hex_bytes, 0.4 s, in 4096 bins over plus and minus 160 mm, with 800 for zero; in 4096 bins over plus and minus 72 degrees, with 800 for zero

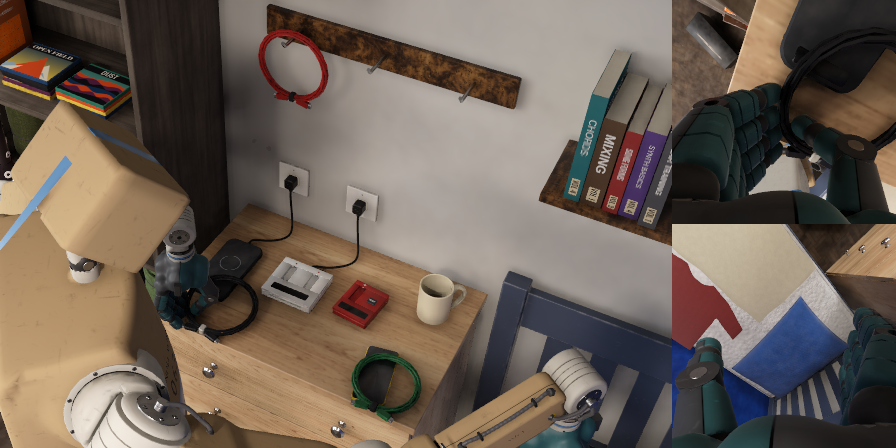R 391 1284 801, 0 100 0, -31 0 95, 156, tips 0 -96 181, 43 93 184, 14 93 184, -14 93 184, -43 93 184. L -283 1513 1380, -2 100 5, 100 2 -1, 11, tips 0 24 179, 43 -13 184, 14 -13 184, -14 -13 184, -43 -13 184. Camera 1542, 3 67 74, 100 -4 0

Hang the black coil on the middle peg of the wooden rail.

7F580A8038008008000008008008008008008008008008008008008008008008007D68345758137E48AAFFF80082D8188007EB8088007DE8088007EC8088007DF808
